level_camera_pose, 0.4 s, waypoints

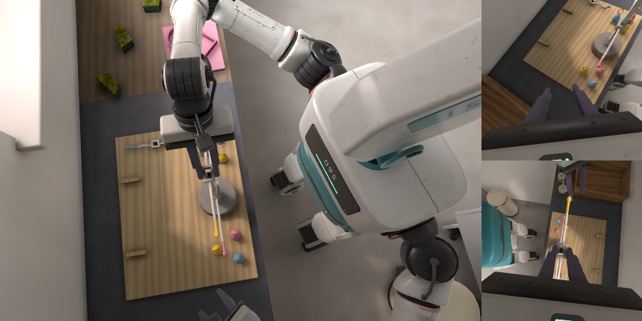R -70 703 171, 5 94 -35, -99 0 -17, 24. L -67 890 -128, -34 89 29, 65 0 76, 56. Base. Camera 1915, 0 96 27, 100 0 0
R482676293505594465401500483024 L483723218466589529565500576056 B500500500

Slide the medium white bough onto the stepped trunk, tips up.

R482694293505594465401500483000
